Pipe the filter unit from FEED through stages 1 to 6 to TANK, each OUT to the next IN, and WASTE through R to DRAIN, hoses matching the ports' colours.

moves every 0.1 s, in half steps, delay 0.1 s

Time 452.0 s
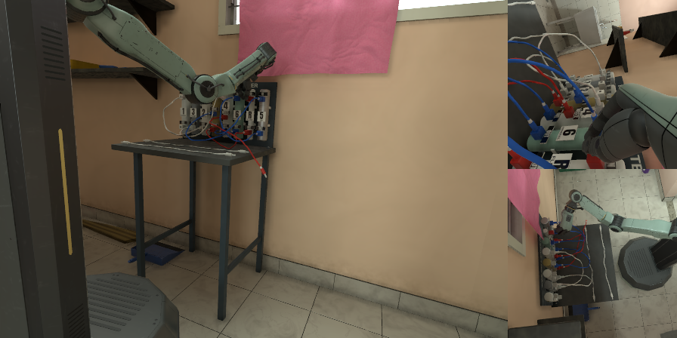C511 R489481593513576564410482539000t519550649i522564650m508553587r486549578e453482501

R506498510t501504499i501496499m500500496r500500497
R505498509m500500496r500501497
R505500504t501504498i501496499m500500498
Rt500503498
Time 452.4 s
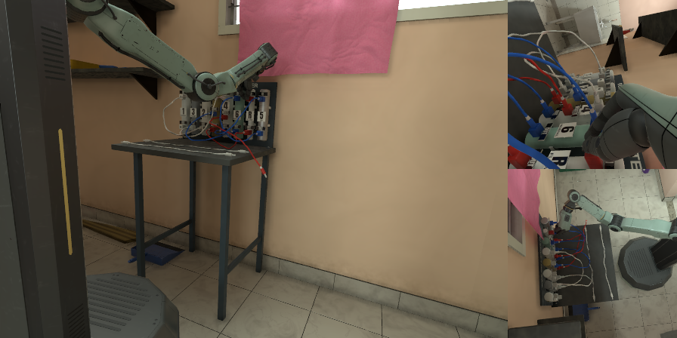C511 R490480595513576564410482539000t519550649i522565651m508553582r486549574e454480502

R500500500
hold
hold
Rt500502499i500499499m500500501r500500501
Rt500495500i499506500m500500504r500499504
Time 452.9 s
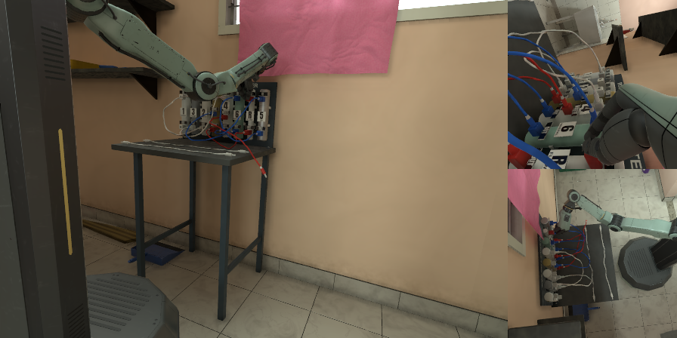C511 R490480595513575564410482540000t519549648i523564651m508553582r486549573e454480502

Rt500488500i499511500m500500507r500499506
Rt500488500i499511500r500499505
Rr500500503
Ri499503500
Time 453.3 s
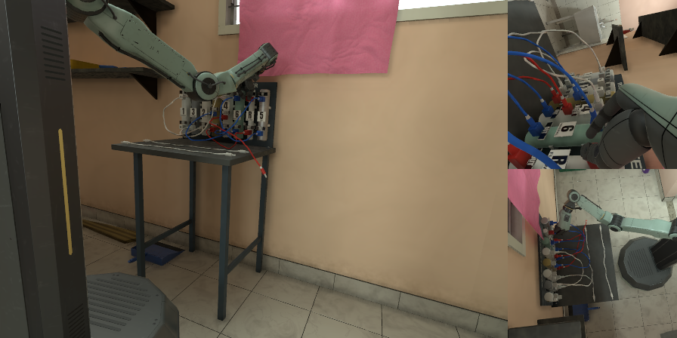C511 R490480595513575564410482540007t519538648i521575650m508553589r486548579e454480502

hold
hold
Rt500501500
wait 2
R499500498
R496500493
R493502488
